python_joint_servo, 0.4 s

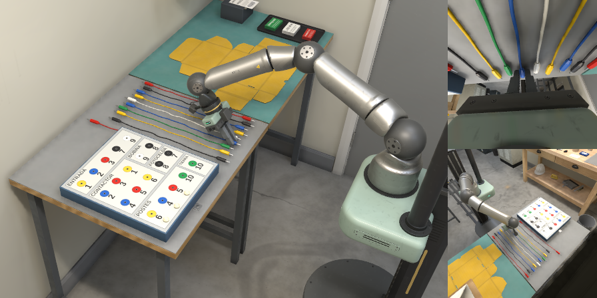R joints 24 73 53 66 140 -97 27, 569 15 19, -59 0 -81, -1 -100 0, 11. Torso joints 493. Camera -1 1363 1284, 30 -68 -67, -89 -45 6
arm.servo_j([0.414, 1.279, 0.917, 1.154, 2.447, -1.701, 0.472])
arm.gripper.move(0.011)
torso.move(0.493)

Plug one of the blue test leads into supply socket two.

arm.servo_j([0.454, 1.133, 0.981, 1.362, 2.497, -1.621, 0.579])
arm.gripper.move(0.000)
